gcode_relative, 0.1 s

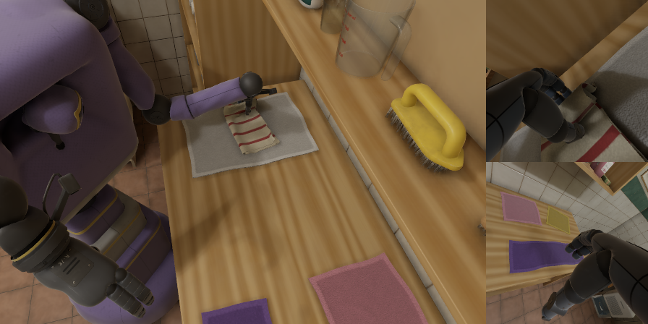R 527 -166 335, 0 0 -100, 100 0 0, 83, tips 17 -11 104, 26 92 107, 7 92 107. L 327 551 28, -2 -1 -100, 76 -65 -1, 45, tips 17 -10 106, 26 -71 106, 7 -71 106. Camera 760 -191 821, -31 52 -80, 86 51 0

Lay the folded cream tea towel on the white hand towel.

T2 G91 G1 X-1.5 Y2.0 Z0.3 A0.0 B0.0 C0.0 S37.1
T2 M100 (thumb) 0.1 -1.5 0.0
T2 M100 (index) 0.0 2.4 0.0
T2 M100 (middle) 0.0 2.4 0.0
